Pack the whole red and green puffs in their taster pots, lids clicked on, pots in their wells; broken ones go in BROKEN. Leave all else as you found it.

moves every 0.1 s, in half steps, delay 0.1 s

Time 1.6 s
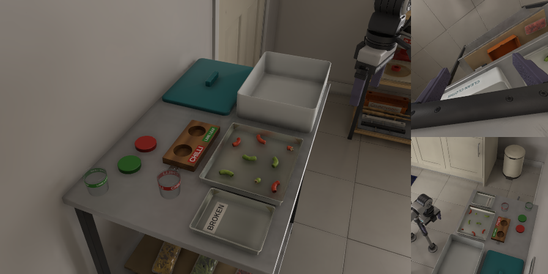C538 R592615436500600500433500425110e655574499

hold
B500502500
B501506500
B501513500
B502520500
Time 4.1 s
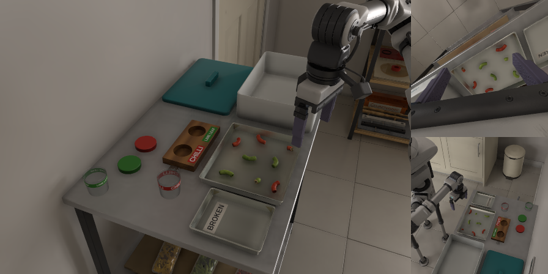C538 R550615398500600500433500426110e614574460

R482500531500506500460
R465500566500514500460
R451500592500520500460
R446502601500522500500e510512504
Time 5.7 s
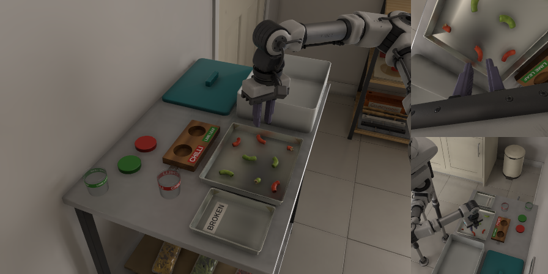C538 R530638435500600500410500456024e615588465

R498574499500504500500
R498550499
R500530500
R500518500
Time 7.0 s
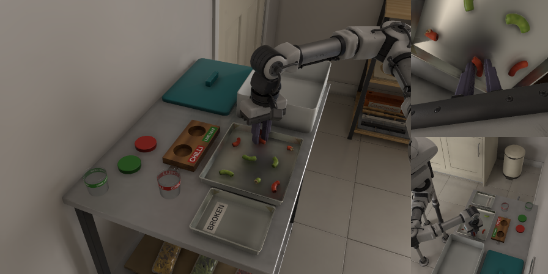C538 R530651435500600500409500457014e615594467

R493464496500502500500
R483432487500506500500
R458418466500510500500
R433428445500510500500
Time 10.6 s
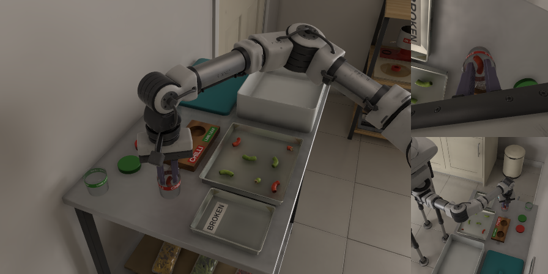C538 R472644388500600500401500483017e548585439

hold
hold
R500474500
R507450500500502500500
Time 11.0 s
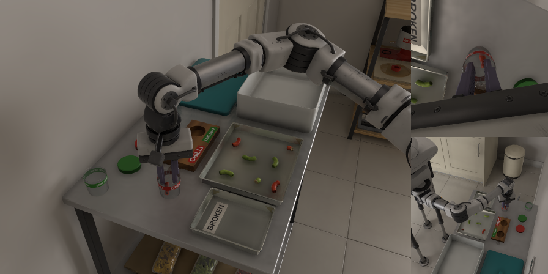C538 R472642388500600500401500483017e548584438

R547456501500512500500
R592484504500522500500e559490549
R619500507500532500500e575504564
R628500508500538500500e583498560
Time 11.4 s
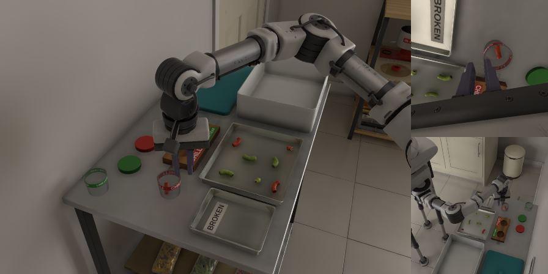C538 R484636389499600500400499493017e554581443

R633500507499542497500e590486552
R636500506499542497500e587506553
R635502508498542499500e589516550
R631506507498540499500e593506540
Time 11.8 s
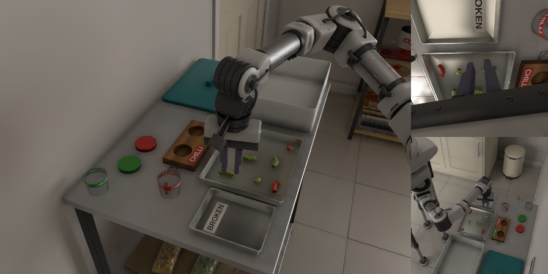C538 R514636390499600500403499525017e576582457

R616512505499536497500e586494529
R595518503501530498500e571496519
R556514502501520498500
hold
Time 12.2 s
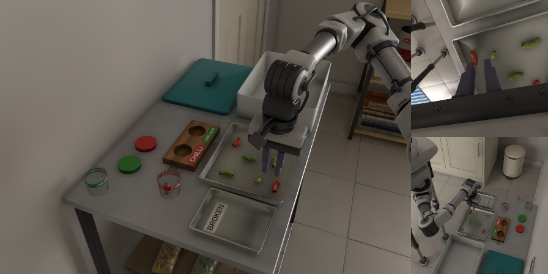C538 R533639391500600501411499545017e591581461

R503500499
R500500500498500499500
hold
R500504500500500500506
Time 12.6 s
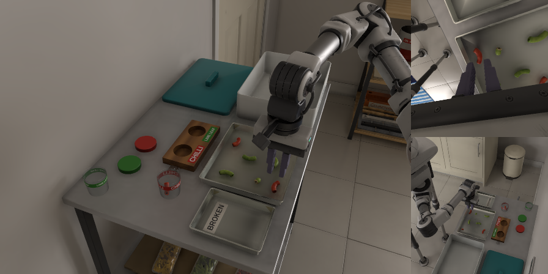C538 R533639391500600500411500545017e591581461

R500526500500502500500
R503548499500504500500
R503552499500504500500
R500544500
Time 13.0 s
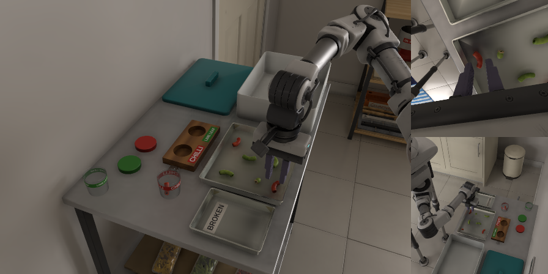C538 R534647391500600500412500547023e590583462

R500530500
R500520500
hold
hold
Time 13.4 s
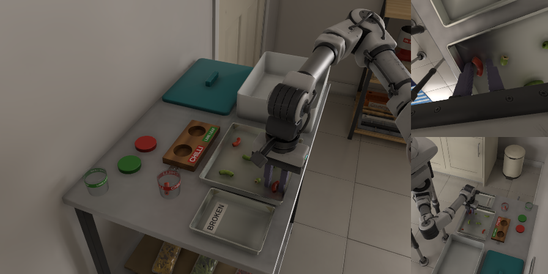C538 R534651391500600500412500547023e590585462

R500500500
hold
R500500500500500500490
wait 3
R497494501
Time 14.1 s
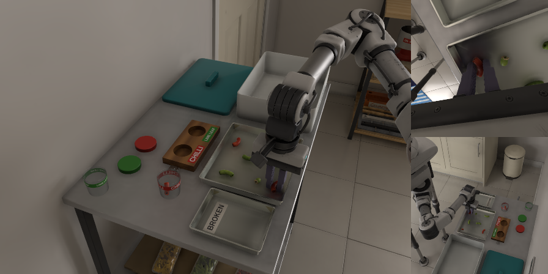C538 R534651391500600500412500547014e590585462

R491464499
R478430498
R447418497500502500500
R415428496
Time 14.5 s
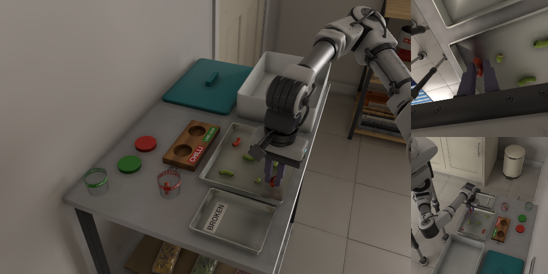C538 R531642391500600500412500547014e587580460

R387454495
R376476494
R371492494500502500500
R371500494
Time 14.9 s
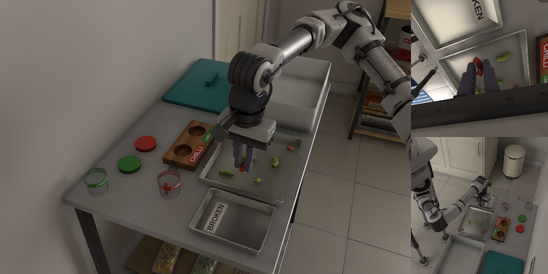C538 R508633390501600500412501548014e570578452

R371502494
R373502495
R387502495501502503500
R406502495
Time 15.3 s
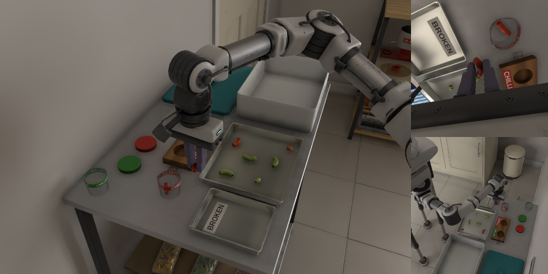C538 R482633389501600499413501549014e553581441

R444502498
R478502500
hold
hold
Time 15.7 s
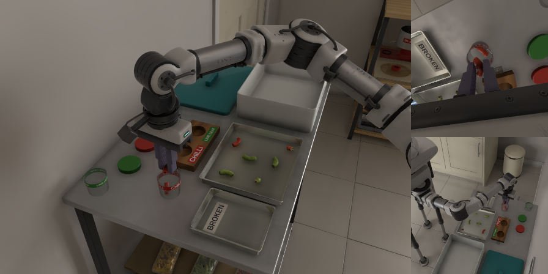C538 R472633388500600500413501550014e548582437

R500516500
R500530500
R500542500
R500542500
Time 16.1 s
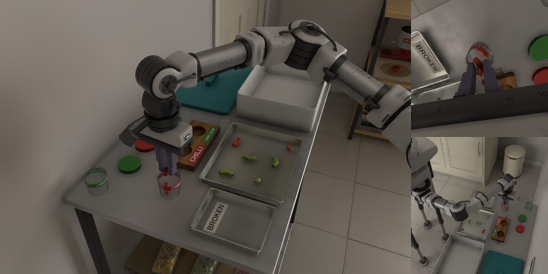C538 R472637388500600500413500550014e548584438

R500534500
R499522502
hold
hold
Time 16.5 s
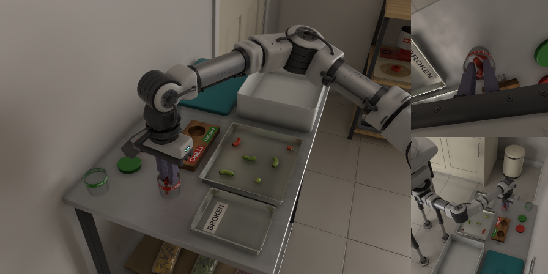C538 R472643388500600500413500550014e548586439

hold
R501500498500500500503
hold
R500500500
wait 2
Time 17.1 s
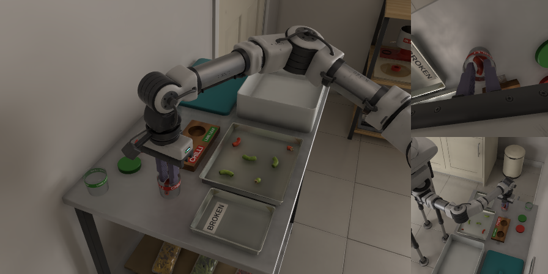C538 R472643388500600500413500550017e548586439

hold
hold
hold
R500474500
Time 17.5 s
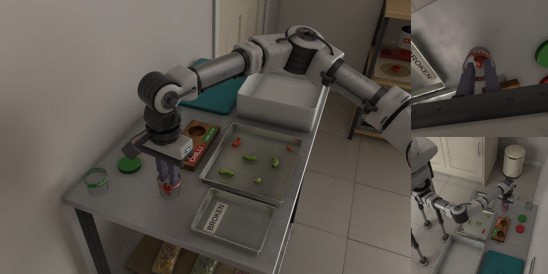C538 R472643388500600500413500550017e548586439

R506450506
R532456532
R561482565
R582500588
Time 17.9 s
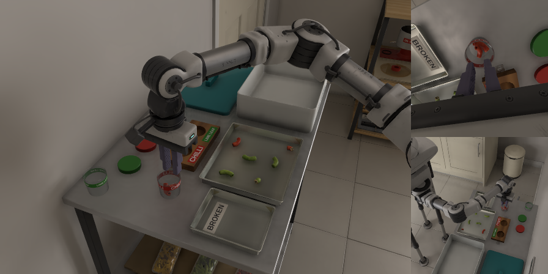C538 R478636394500600500413500550017e555583444

R587500594500502500500
R589500595
R589500595
R591502596499502497500
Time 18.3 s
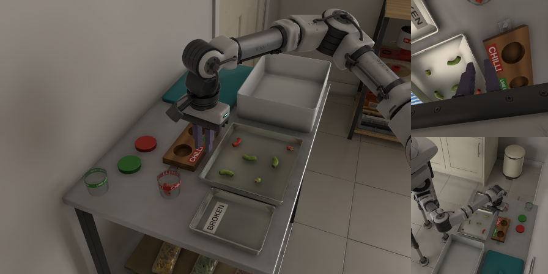C538 R496636414499600500414499550017e577582457

R589504592
R577512580
R561518565
R535514539
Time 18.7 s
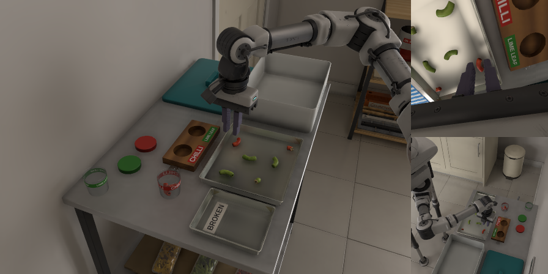C538 R512638430500600500414500551017e597585463

R515506514
hold
hold
R500524500500500500506
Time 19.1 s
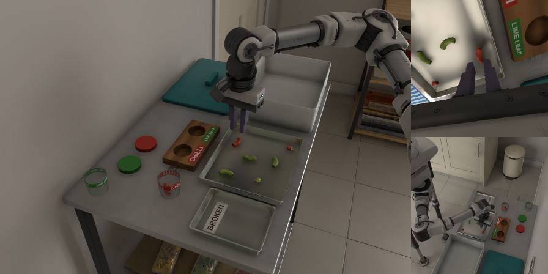C538 R514639432500600500414500551017e599585464

R500548500
R500556500
R500544500
R501530498
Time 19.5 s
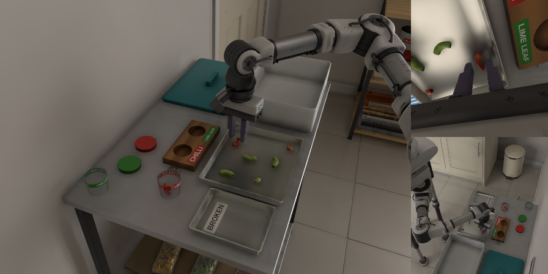C538 R514649432500600500414500551023e599590465

R500518500
R500508500
hold
hold
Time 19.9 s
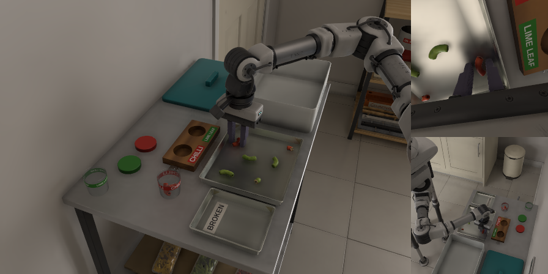C538 R514651432500600500414500551023e598591465

hold
R500500500500500500490
hold
hold
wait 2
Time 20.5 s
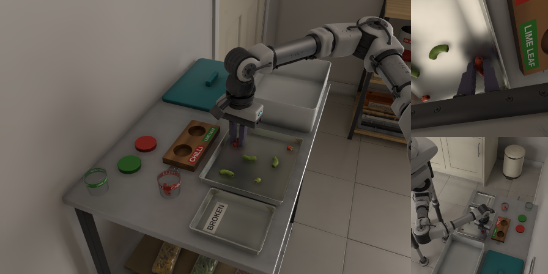C538 R514651432500600500414500551014e598591465

hold
R497480498500498500500
R491446492500496500500
R474422474500494500500
R452422448500492500500
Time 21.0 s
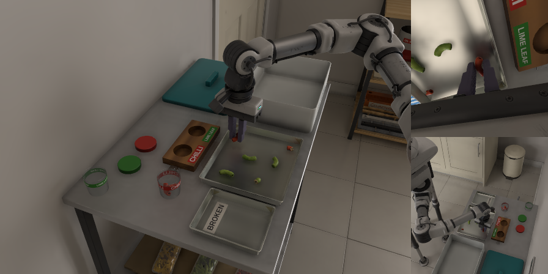C538 R512642430500600500413500549014e596586464

R430440427500492500500
R419466415500490500500
R413486409500490500500
R413496406500490500500
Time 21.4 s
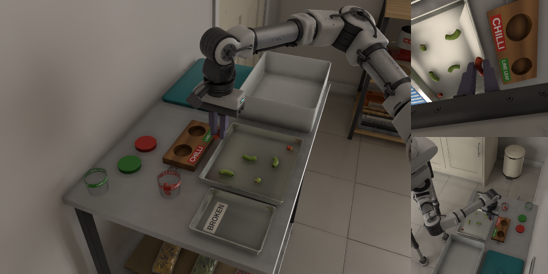C538 R496634414500600500410501543014e576582456

R413498406502492501500
R413500409502492501500
R419500415499492502500
R428502426499492502500
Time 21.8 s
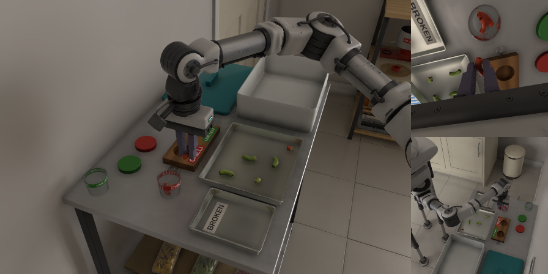C538 R479633395501600500407501538014e555582444

R450502449
R476500475
hold
hold
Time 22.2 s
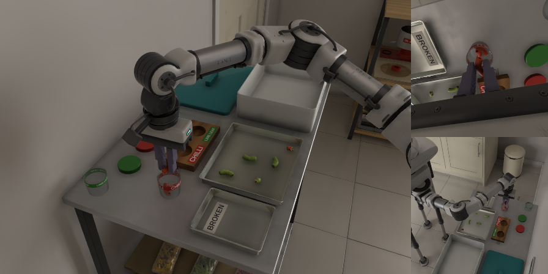C538 R472633388500600500407500536014e548582437

hold
hold
R500516500
R500530500
R500538500
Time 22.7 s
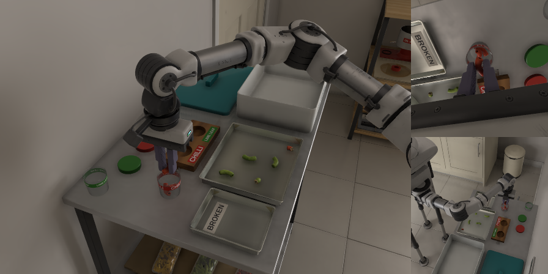C538 R472636388500600500407500536014e548584438

R500536500
R500528500500498500500
R500518500
R500510500
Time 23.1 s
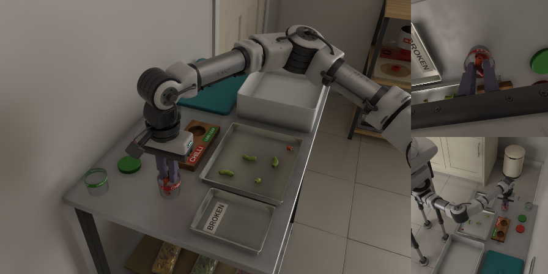C538 R472642388500600500406500535014e548586439

R500504500
hold
hold
R500500500500500500503
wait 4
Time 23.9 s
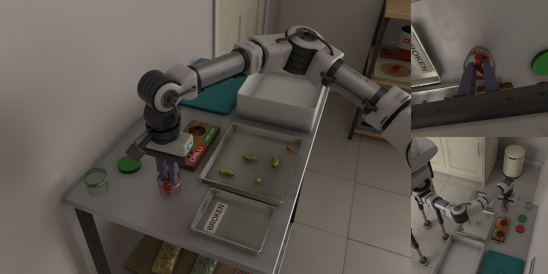C538 R472643388500600500406500535017e548587439

hold
hold
R500476500
R506456502
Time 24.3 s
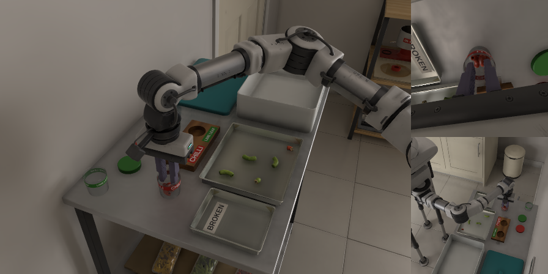C538 R472642388500600500406500535017e548586439

R541462514500498500500
R578486530500496500500
R603500539500494500500
R612500540500492500500
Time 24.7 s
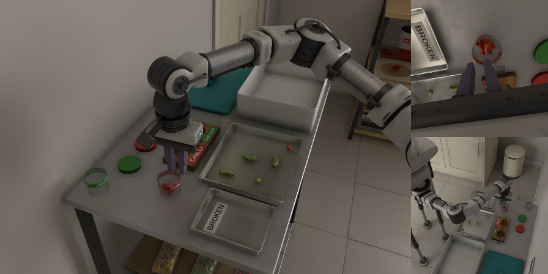C538 R482636392500600500406500533017e559582447

R616500541501490498500
R617500543499490497500
R617500543499490497500
R617500543498490499500
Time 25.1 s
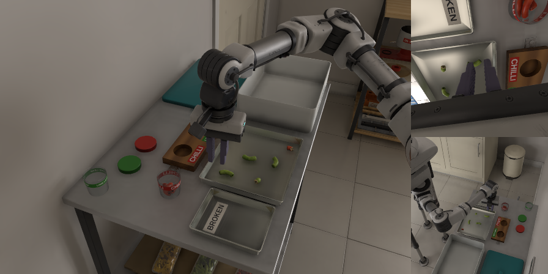C538 R506636400500600500404500527017e580582458

R616502541500492500500
R614506541499492497500
R601512536499492497500
R579518529499494497500
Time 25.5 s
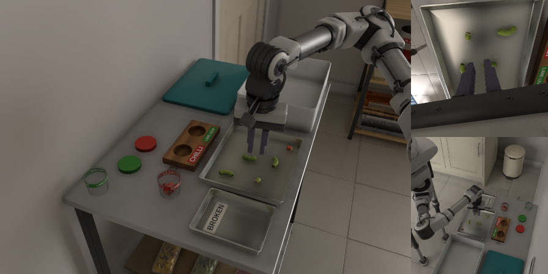C538 R529637409500600500402500521017e603585464

R546514517500496500500
hold
hold
hold
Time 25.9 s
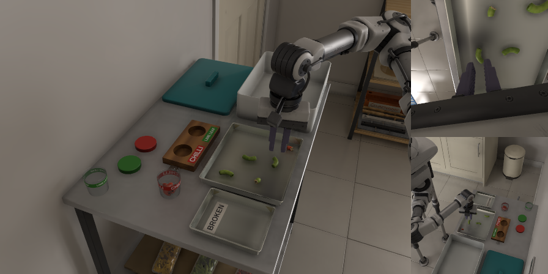C538 R537639412499600500402499519017e610587465

R500526500501500498506
R502548501
R500554500500498500500
R500542500
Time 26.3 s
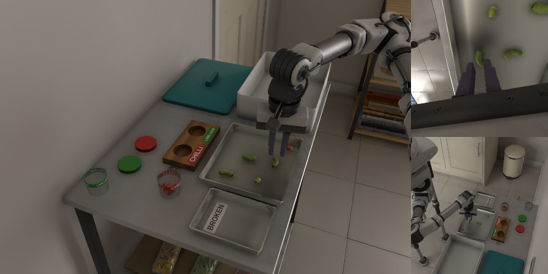C538 R537645412500600500402500519017e610590466

R500530500
R500520500
R500510500
hold
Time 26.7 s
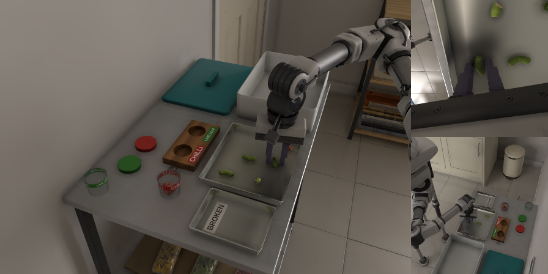C538 R537651412500600500402500518023e609592466

hold
R500500500500500500490
hold
hold
hold
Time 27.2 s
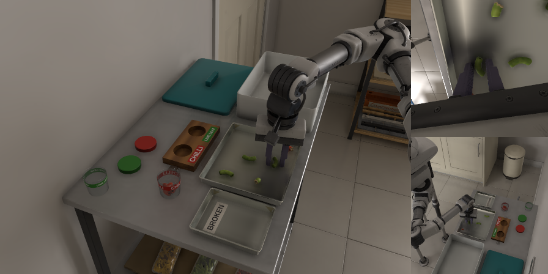C538 R537651412500600500402500518015e609592466

hold
hold
R498492499500498500500
R489460498502488501500
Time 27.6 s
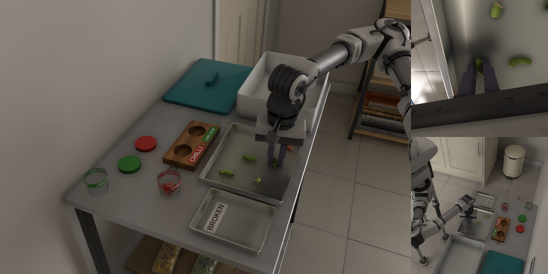C538 R537651412500600500402500518014e609592466

R474426496503474502500
R439416487505464503500
R404428479504460505500
R378456475504456505500
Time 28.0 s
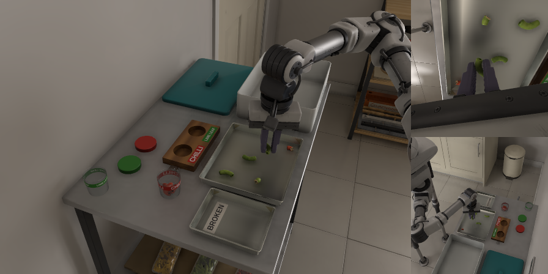C538 R528637410498600503400498499014e604587465

R370480474505452503500
R365496474507448504500
R363500472507446504500
R363502472507446504500
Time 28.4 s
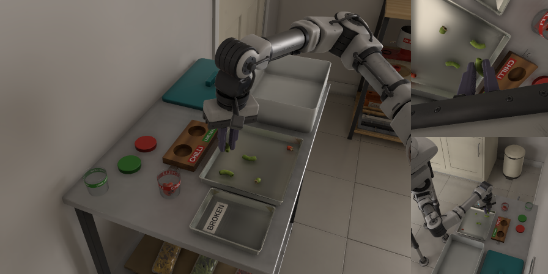C538 R499633404494600505408496461014e573586457

R363502472507446504500
R363502472505446503500
R362502474505446503500
R362502474505446503500
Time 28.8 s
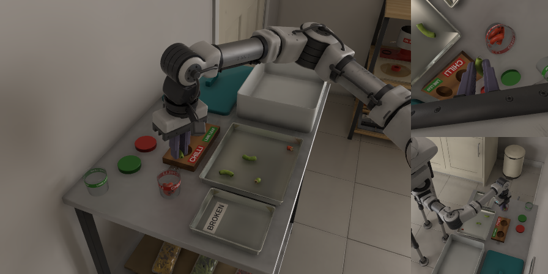C538 R471633398491599505429497429014e552588444

R363502472505448503500
R363502472505452503500
R367502475505456503500
R382502480505462503500
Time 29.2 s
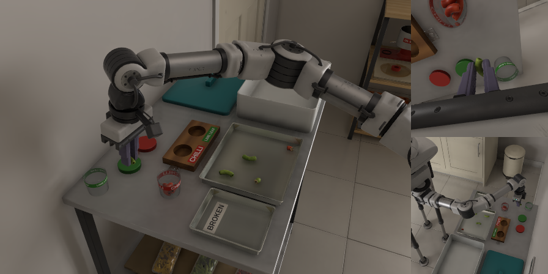C538 R444633393488599504458498409014e534591423

R402502483505468503500
R435502490503480502500
hold
hold
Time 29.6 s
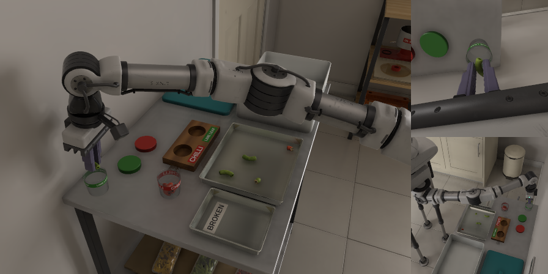C538 R430633390487599504472500404014e525592403

hold
hold
hold
R498514499
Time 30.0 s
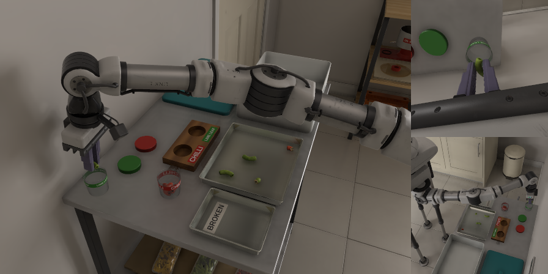C538 R430633390487599504472500404014e525592404

R497530498
R496542500
R497540501
R500532500
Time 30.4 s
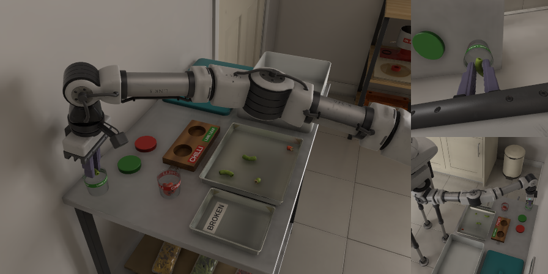C538 R429640390487599504472500404014e525596405

R502520501
hold
R500502500
hold
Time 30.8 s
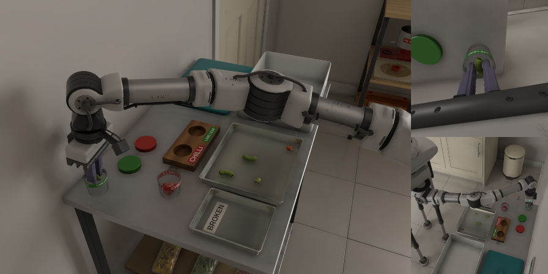C538 R429643390487599504472500404014e525597406

hold
R500500500500498500503
hold
R500500500500500500500
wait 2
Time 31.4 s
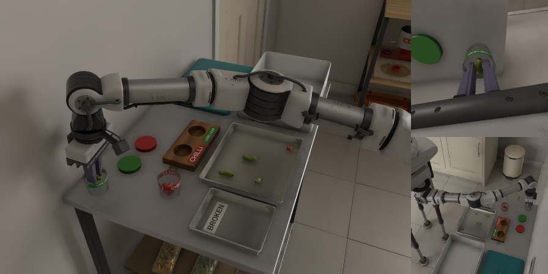C538 R429643390487599504472500404017e525597406

hold
hold
R500474500
R504452500
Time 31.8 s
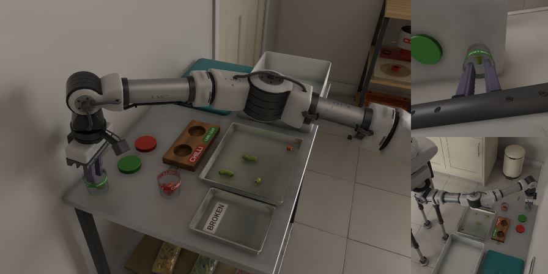C538 R429643390487599504472500404017e525596406

R535456505
R570482513499500497500
R599500520499500494500
R618502520497500493500
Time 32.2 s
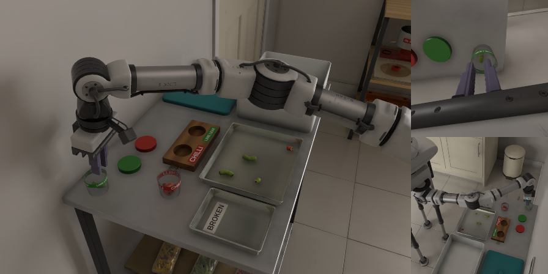C538 R438636392487599504472500404017e532592421

R632500520498500492500
R639500524496500491500
R638502521496500491500e584502591
R637502523496502491500e585506582
